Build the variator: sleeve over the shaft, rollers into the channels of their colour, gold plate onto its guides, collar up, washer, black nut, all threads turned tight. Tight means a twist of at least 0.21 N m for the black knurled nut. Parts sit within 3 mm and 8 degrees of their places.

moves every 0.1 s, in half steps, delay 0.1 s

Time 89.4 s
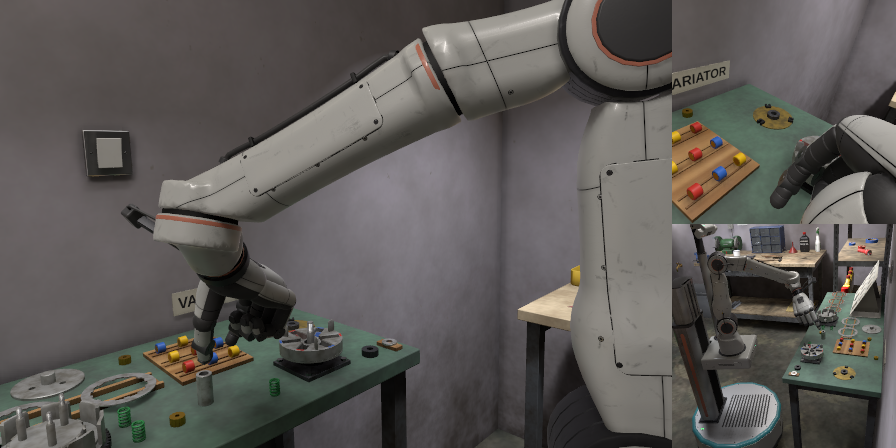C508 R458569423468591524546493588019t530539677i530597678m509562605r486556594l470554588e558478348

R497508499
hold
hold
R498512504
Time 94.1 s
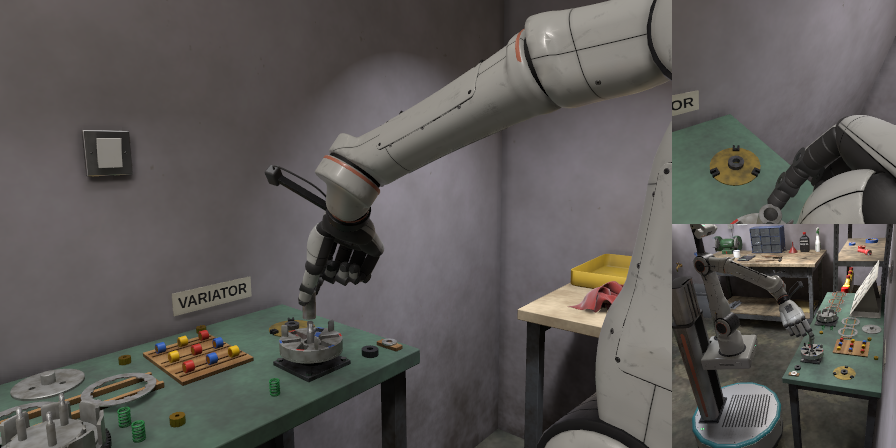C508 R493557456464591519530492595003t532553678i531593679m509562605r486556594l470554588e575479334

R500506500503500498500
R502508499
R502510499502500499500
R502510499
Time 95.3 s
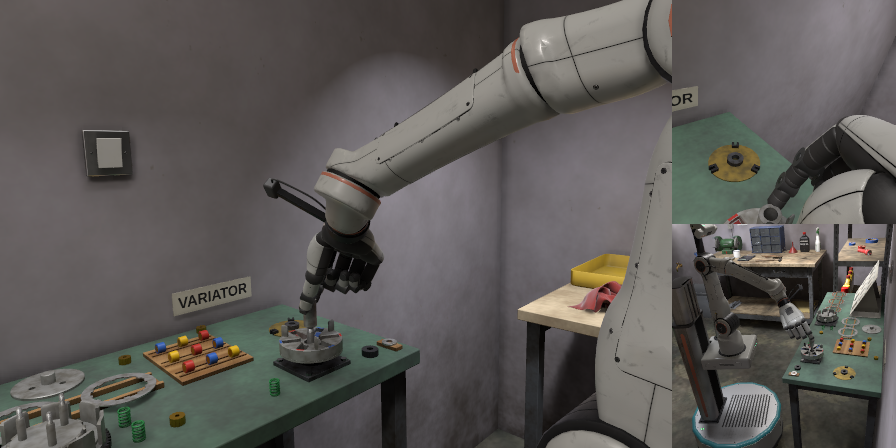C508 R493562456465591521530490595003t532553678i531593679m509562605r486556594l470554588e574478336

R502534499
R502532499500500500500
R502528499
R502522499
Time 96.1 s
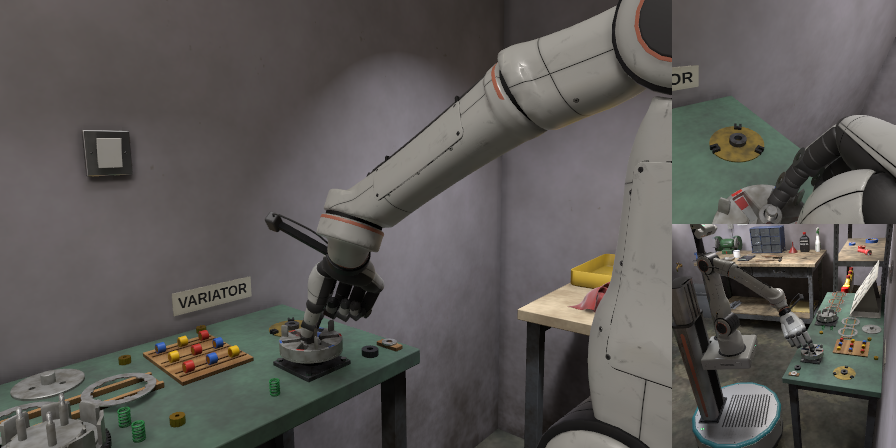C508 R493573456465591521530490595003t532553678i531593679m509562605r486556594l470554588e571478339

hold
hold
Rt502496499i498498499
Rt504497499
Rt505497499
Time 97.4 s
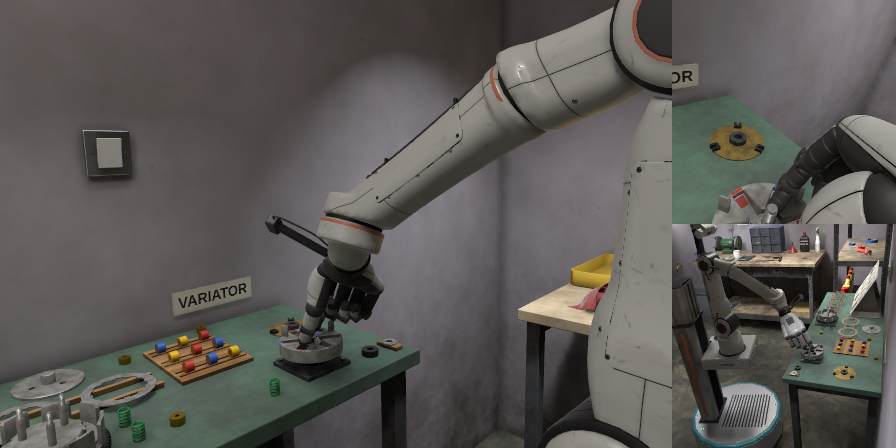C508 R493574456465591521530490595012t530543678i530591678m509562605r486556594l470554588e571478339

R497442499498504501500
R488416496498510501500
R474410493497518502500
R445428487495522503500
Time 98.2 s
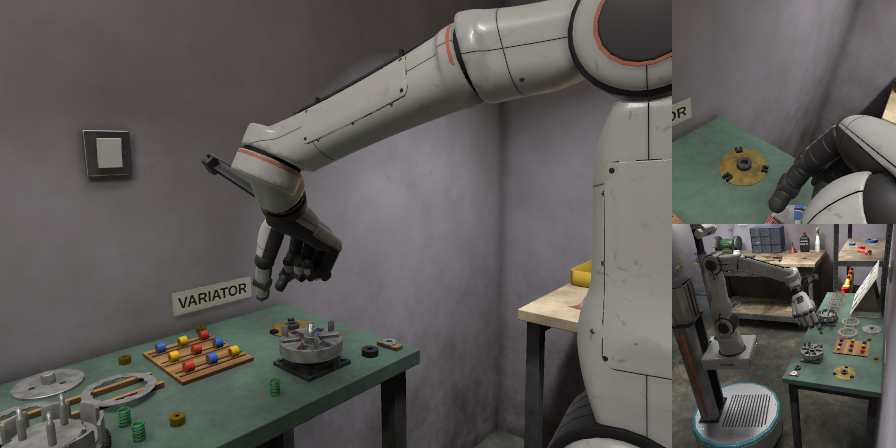C508 R471555452468591526556496582011t530544677i530591678m509562605r486556594l470554588e560478349

R413566489497526507500
R425570493497522507500
R435570498496518505500
R454558505498512504500
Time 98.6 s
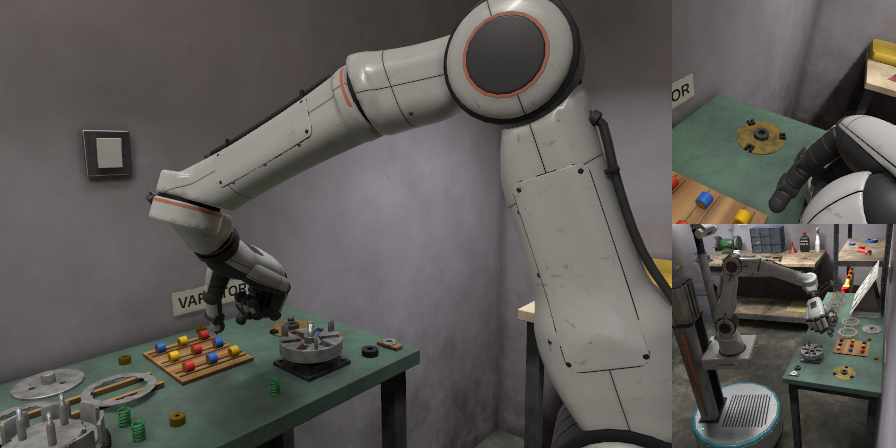C508 R454570451470591529570500571012t530544677i530591678m509562605r486556594l470554588e540482359

R470544509499508503500
R488522507
hold
hold
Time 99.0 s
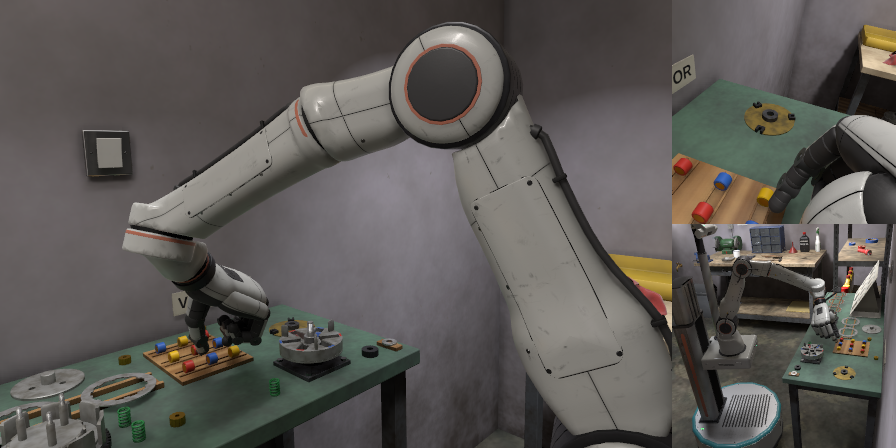C508 R450577452471591530573501568012t530544677i530591678m509562605r486556594l470554588e533485362

R502498499
hold
R496508505501498502500
R492518510
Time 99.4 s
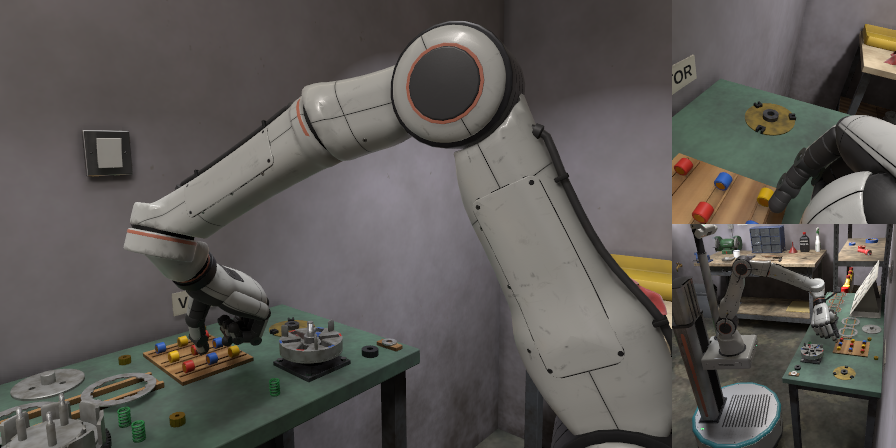C508 R450577452470590530573501569012t530544677i530591678m509562605r486556594l470554588e534485362

R491524513
R493520511
R495514508
R496508505
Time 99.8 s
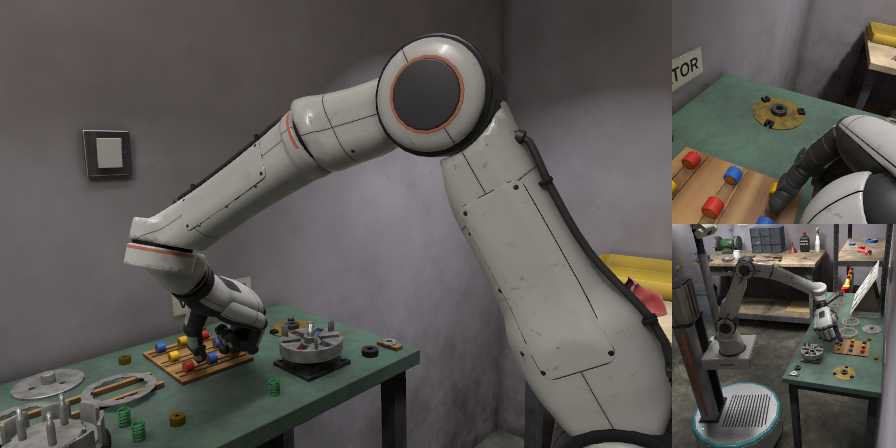C508 R447582455470590530572501569012t530544677i530591678m509562605r486556594l470554588e530487365

R499504503
hold
hold
hold
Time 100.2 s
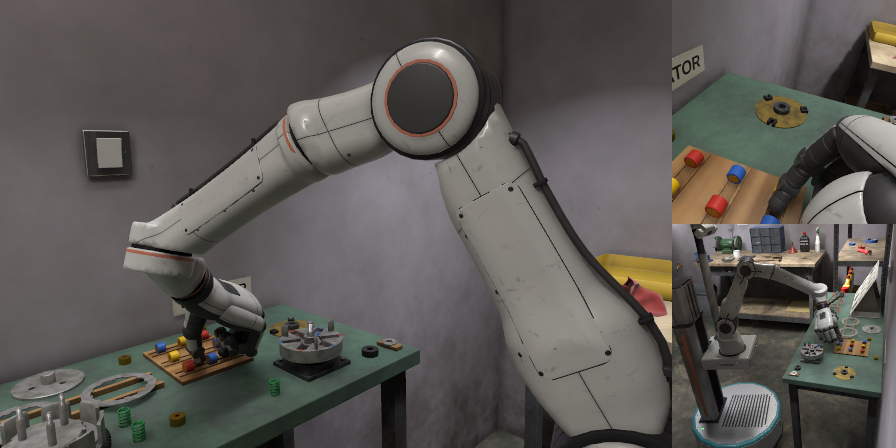C508 R447583455470590530572501569012t530544677i530591678m509562605r486556594l470554588e529487365

hold
hold
R503498498
hold
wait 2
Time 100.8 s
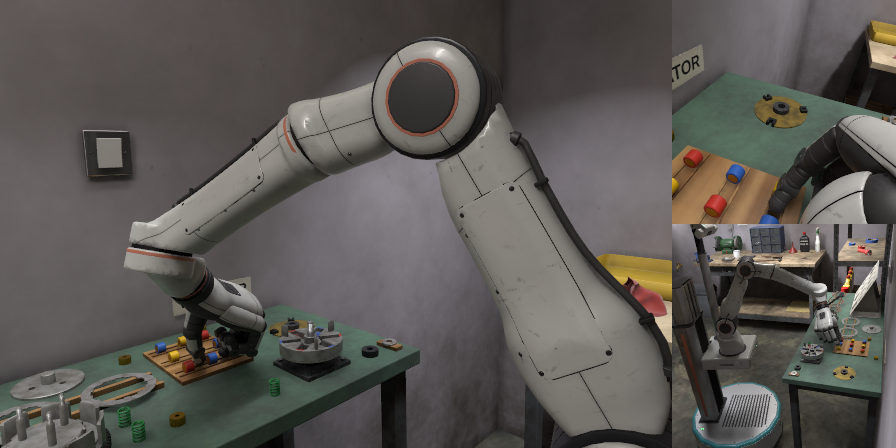C508 R447583455470590530572501569012t530544677i530591678m509562605r486556594l470554588e530487365

Rt498502501i501495499
hold
Ri501495499
Rt500504500i500495499
Rt501505500i500495499
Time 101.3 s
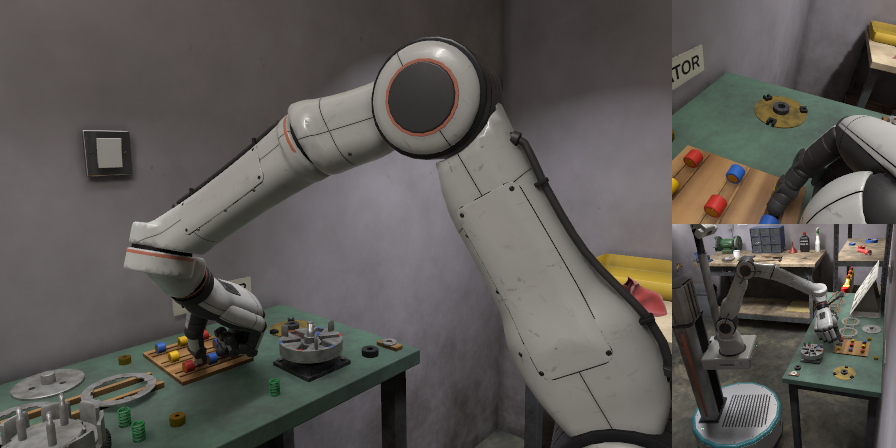C508 R447583455470590530572501569007t528546678i531586677m509562605r486556594l470554588e530487365

Rt501505500i500495499
Rt501506499i500495498
Rt501507499i499495498
Rt502509498
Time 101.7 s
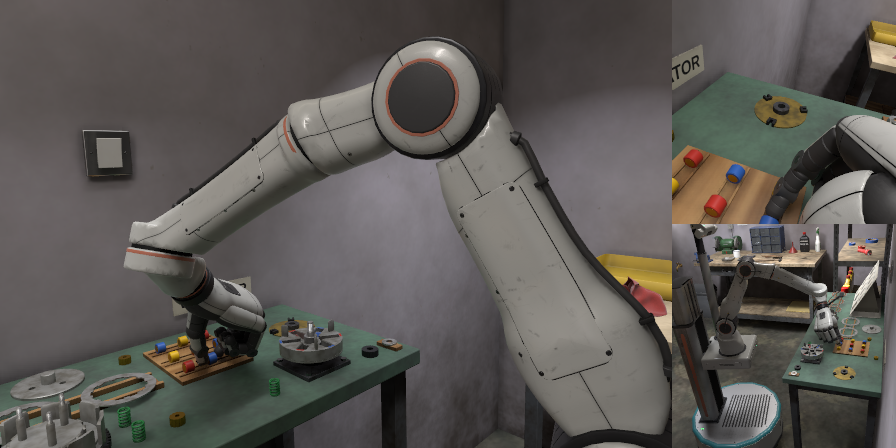C508 R447583455470590530572501569002t529549678i531582676m509562605r486556594l470554588e530487365

Rt502509498
Rt502509498
Rt502509498
R503494501t502509498
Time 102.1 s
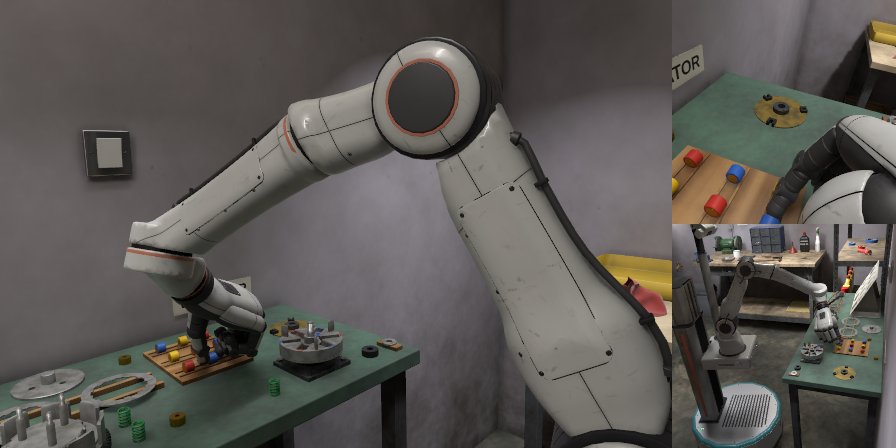C508 R447583455470590530572501569000t529551678i530583676m509562605r486556594l470554588e530487365

R504472500500504500500
R510446501500510500500
R523426502500520500500
R538418504499530498500
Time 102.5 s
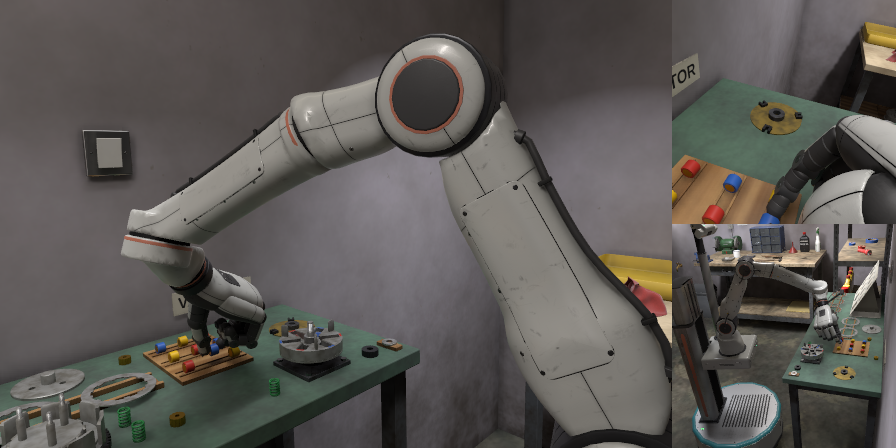C508 R448577455471590532575501566000t530552678i530584676m509562605r486556594l470554588e531487364

R552420507499536498500
R560432509499540498500
R569440511499544498500
R571448512499546498500
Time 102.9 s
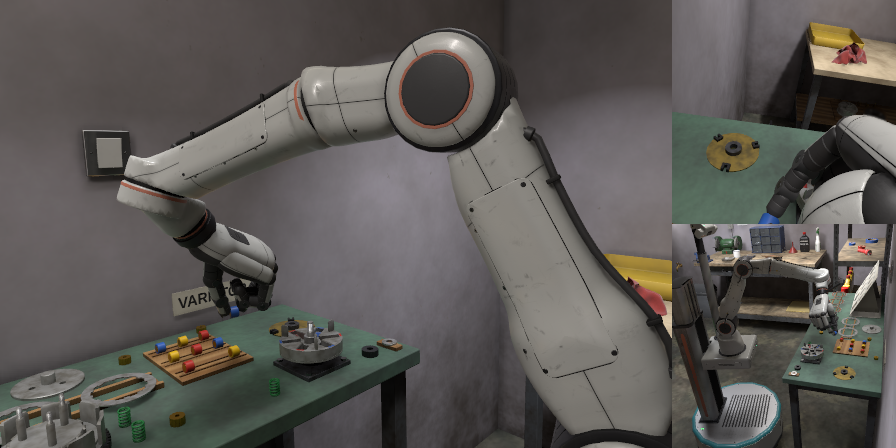C508 R461559457481591538591501541000t530552678i530584676m509562605r486556594l470554588e533486365

R577460513499546498500
R581474515499546498500
R583496516499546498500
R582518514498544497500
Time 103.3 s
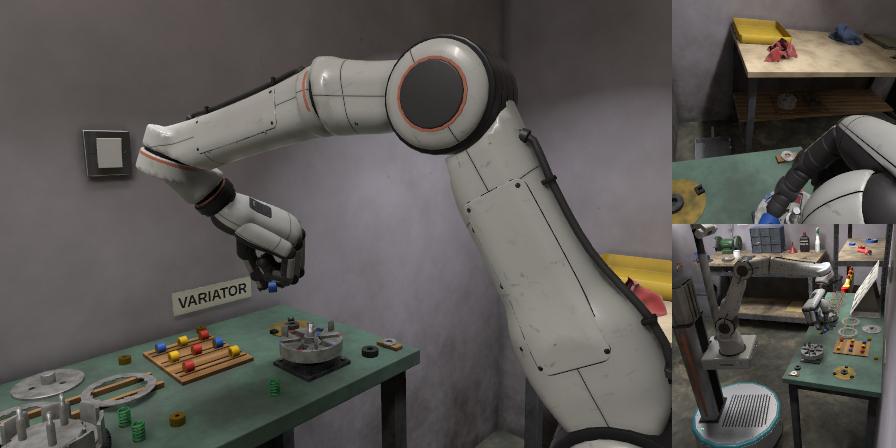C508 R478551460495591541600502509000t530552678i530584676m509562605r486556594l470554588e533487369

R566548511498538497500
R545568507499534498500
R524570504499526498500
R510552501499516498500
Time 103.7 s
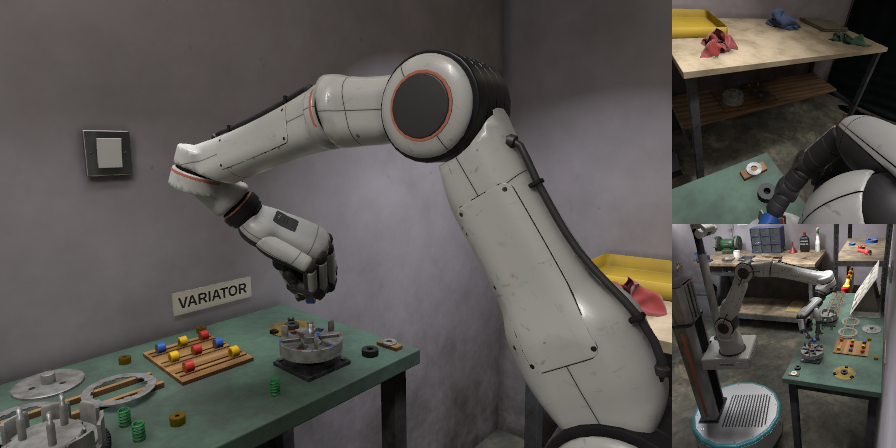C508 R490561462505592540599502484000t530552678i530584676m509562605r486556594l470554588e532489373

R504528500
hold
hold
hold
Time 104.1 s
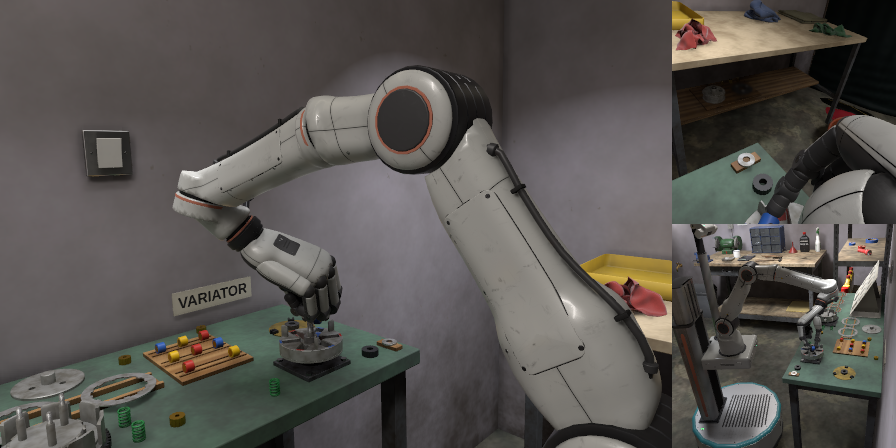C508 R491568463509592539597501477000t530552678i530584676m509562605r486556594l470554588e530491376

R501506497501496502500
R501514497502494503500
R501516497
R501516497
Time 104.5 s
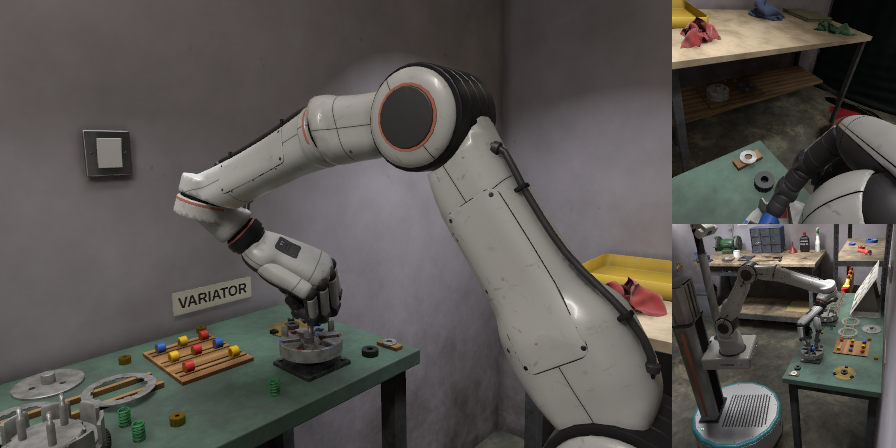C508 R491570462507591540598502479000t530552678i530584676m509562605r486556594l470554588e530490375

R502514499
R502508499
hold
hold
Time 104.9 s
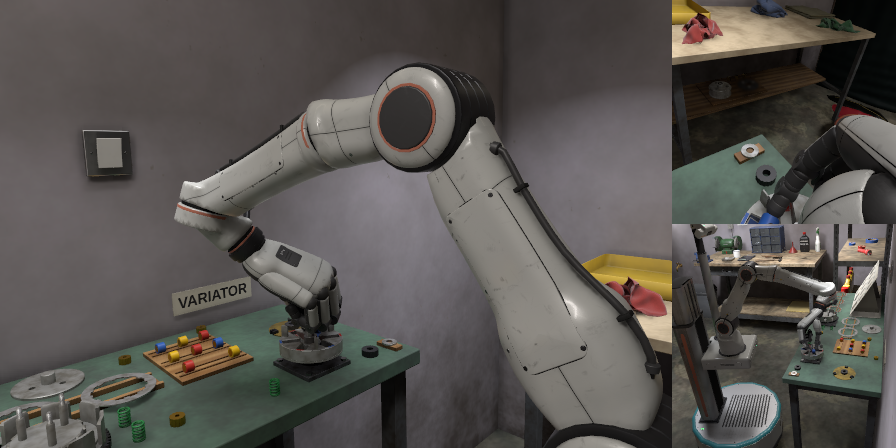C508 R491573462506591540598502479000t530552678i530584676m509562605r486556594l470554588e530490375

hold
Rt505498499i500502500
Rt506498499i499502500
Rt506498499i499502500
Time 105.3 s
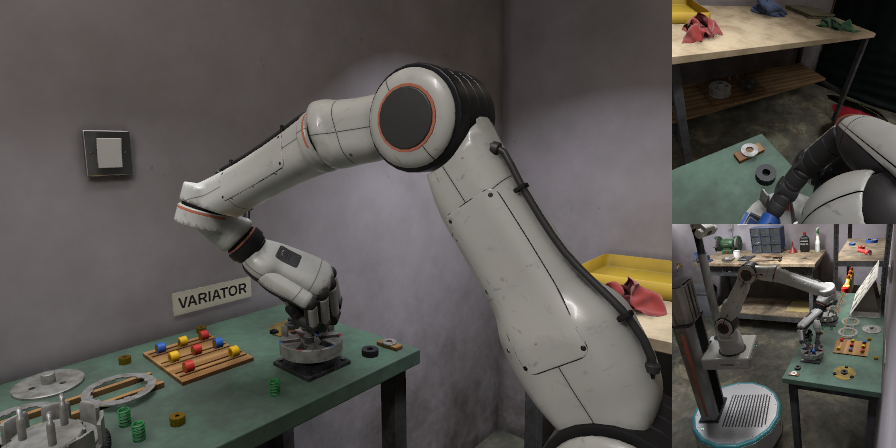C508 R491573462506591540598502479002t534551677i530586676m509562605r486556594l470554588e530490375

Rt503497499i499502500
Rt497496500i500503500
Rt494495501i500501501
Ri501498500
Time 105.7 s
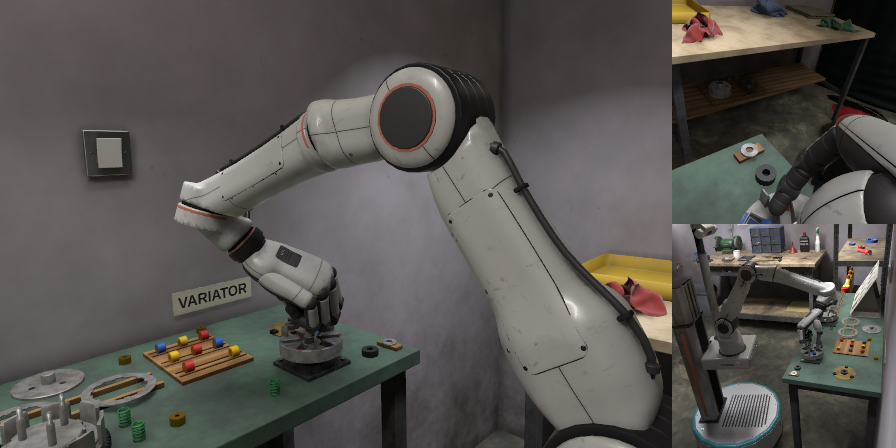C508 R491573462506591540598502479007t534547677i529588676m509562605r486556594l470554588e530490375

Rt496498500i500498500
Ri500499500
Ri500499500
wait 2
R501470497501494502500t500501500
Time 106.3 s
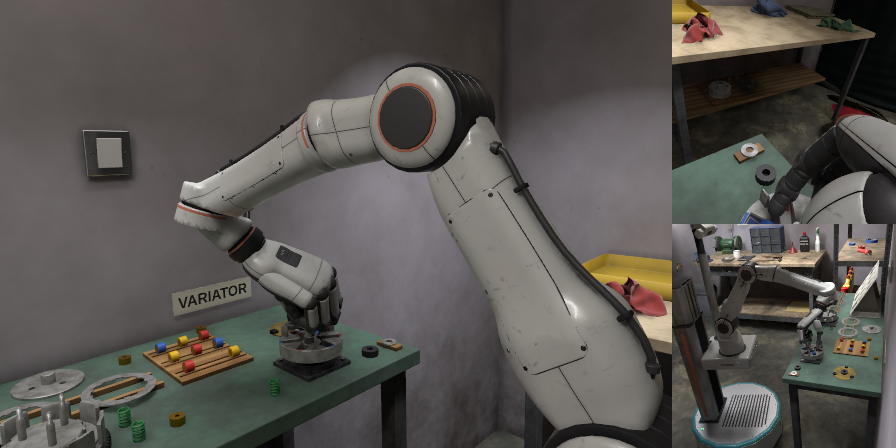C508 R491573462506591540598502479008t530545677i530586677m509562605r486556594l470554588e530490375

R494440494501488502500i500500501
R472428482500478500500
R447438472500466500500i500501501
R426464461502458499500i500502501
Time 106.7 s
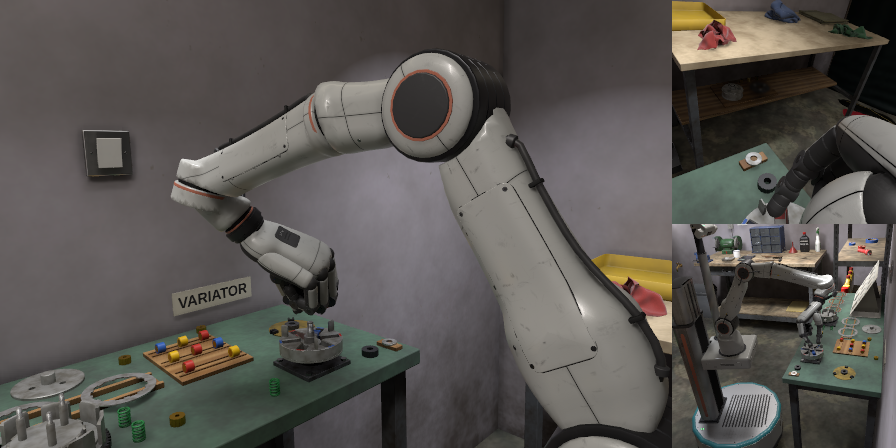C508 R486561460500591540600503492007t530546677i530586677m509562605r486556594l470554588e533487369

R420490459502452499500
R417512458502450499500
R419522461503450501500
R421530465502450503500
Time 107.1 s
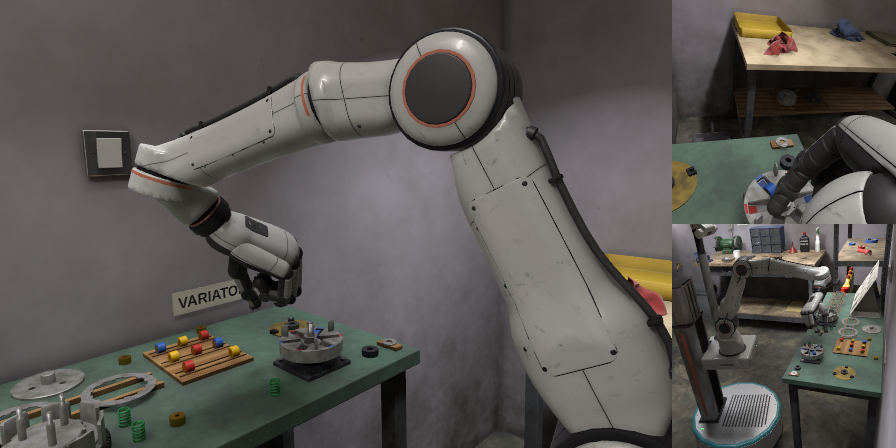C508 R470560452489591540597501523008t530546677i530588678m509562605r486556594l470554588e534485364

R422536466502450503500
R424546470499454503500
R427552478499460503500
R444550490499472503500
